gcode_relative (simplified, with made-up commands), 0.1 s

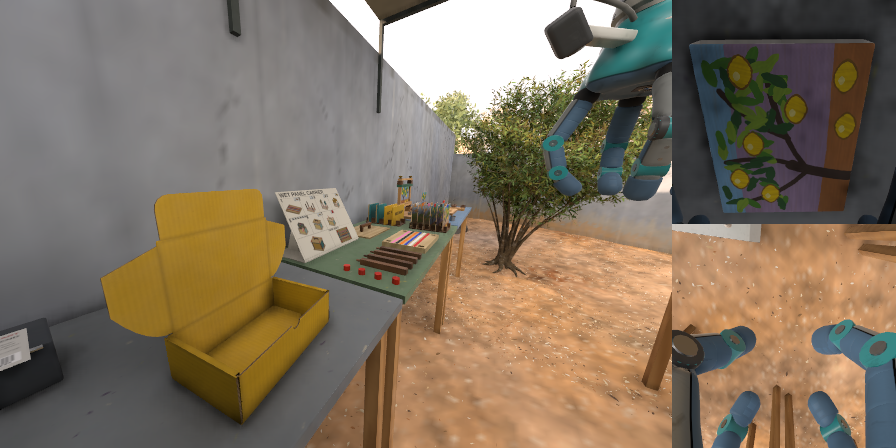R 368 -252 321, 1 1 -100, 79 -61 0, 50, tips 0 -32 123, 31 0 123, 0 32 123, -32 0 123. L 216 804 22, -1 -1 -100, 20 -98 1, 126, tips 0 84 115, 83 0 116, 0 -84 116, -83 0 116. Base. Head 0 12. Camera 170 0 326, 98 0 -21, 0 -100 0

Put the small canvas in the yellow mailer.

T1 G91 G1 X0.0 Y0.0 Z0.0 A0.0 B0.0 C0.0 S49.8
T2 G91 G1 X0.3 Y-0.1 Z-3.3
T2 M100 (thumb) 0.0 -1.0 0.5
T2 M100 (index) -1.1 0.0 1.4
T2 M100 (middle) 0.0 2.1 1.3
T2 M100 (ring) 1.7 0.0 1.5
